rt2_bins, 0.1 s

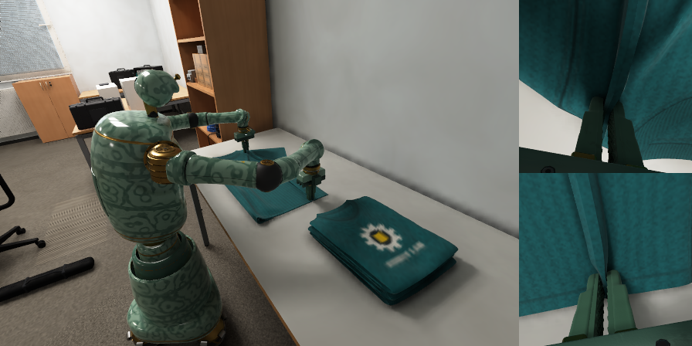R 619 -314 15, 0 0 -100, 100 1 0, 6. L 613 300 15, 0 -1 -100, -100 0 0, 7. Base. Camera 59 -1014 623, 38 79 -48, 88 -47 -9

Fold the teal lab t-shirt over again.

0 128 128 128 128 128 128 248 128 128 128 128 128 128 246 128 128 128
